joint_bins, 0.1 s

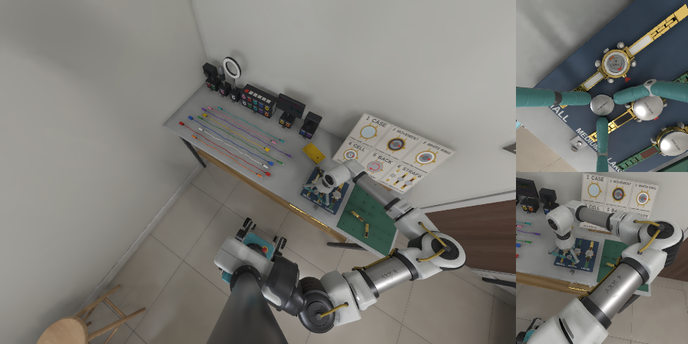R joints 110 43 -114 105 -86 73 -49, 502 -141 -4, 0 -1 -100, 32 -95 1, 32, tips 0 -22 167, 20 11 167, -19 12 166. Torso joints 253. Base. Camera 136 20 951, 31 18 -93, 49 -87 -1

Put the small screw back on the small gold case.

128 128 128 128 128 128 128 34 128 128 128 128 128 128 128 128 128 128 128 128 128
